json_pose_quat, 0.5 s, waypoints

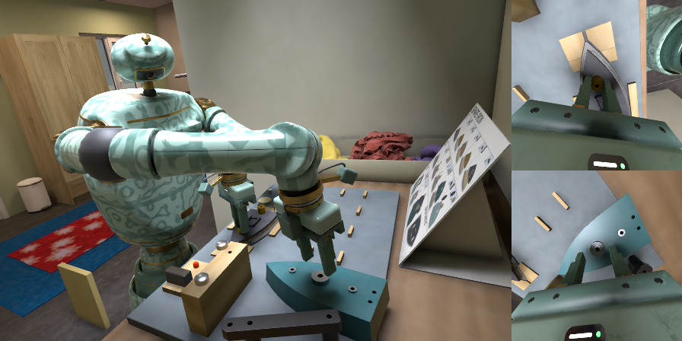R 680 -240 905, 8 15 -99, 87 -50 0, 44. L 439 -104 862, 1 0 -100, -87 50 -1, 21. Base. Camera 824 -659 1226, -48 82 -31, 88 46 -13
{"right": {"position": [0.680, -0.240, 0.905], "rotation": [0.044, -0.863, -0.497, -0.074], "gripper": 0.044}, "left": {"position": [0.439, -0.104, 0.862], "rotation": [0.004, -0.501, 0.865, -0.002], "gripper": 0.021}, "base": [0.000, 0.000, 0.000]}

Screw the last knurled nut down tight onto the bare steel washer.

{"right": {"position": [0.681, -0.240, 0.905]}, "left": {"position": [0.439, -0.104, 0.859], "rotation": [-0.001, -0.588, 0.809, -0.002], "gripper": 0.037}}
